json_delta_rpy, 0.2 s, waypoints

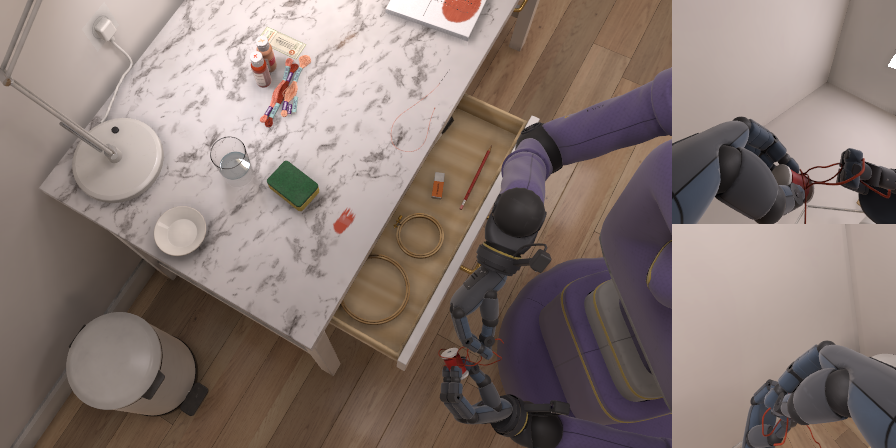R 492 -12 1030, -4 85 -53, 100 1 -6, 0, tips 16 40 105, 26 41 107, 7 41 107. L 533 7 977, 24 -89 38, -84 -39 -38, 8, tips 19 -27 105, 26 -50 106, 7 -50 106. Camera 675 90 1976, -2 -34 -94, -97 25 -7

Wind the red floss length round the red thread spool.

{"right": {"position": {"x": 29.1, "y": 14.2, "z": 15.7}, "rotation": {"roll": -5.6, "pitch": 2.7, "yaw": 6.9}, "thumb": {"thumb_x": 6.3, "thumb_y": 37.7, "thumb_z": -25.0}, "index": {"index_x": 0.0, "index_y": -26.3, "index_z": -20.7}, "middle": {"middle_x": 0.0, "middle_y": -16.3, "middle_z": -9.7}}, "left": {"position": {"x": -0.3, "y": 0.2, "z": 0.1}, "rotation": {"roll": 0.1, "pitch": 0.0, "yaw": 0.0}, "grip": 0.00, "thumb": {"thumb_x": -1.6, "thumb_y": -13.0, "thumb_z": -4.0}, "index": {"index_x": 0.0, "index_y": 10.4, "index_z": -4.8}, "middle": {"middle_x": 0.0, "middle_y": 6.0, "middle_z": -2.9}}}
